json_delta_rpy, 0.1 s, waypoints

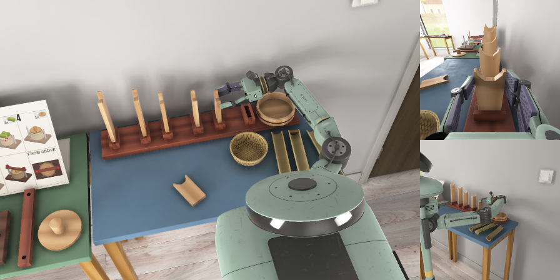R 822 39 158, 0 98 -22, 100 0 0, 61. Base. Camera -281 249 1341, 61 -8 -79, -19 -98 -5

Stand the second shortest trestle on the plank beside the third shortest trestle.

{"arm": {"position": {"x": 0.0, "y": 0.2, "z": -10.3}, "rotation": {"roll": 0.0, "pitch": -0.1, "yaw": 0.0}, "grip": 0.43}, "base": {"forward": -0.5, "left": 0.2, "turn_left": 0.0}}
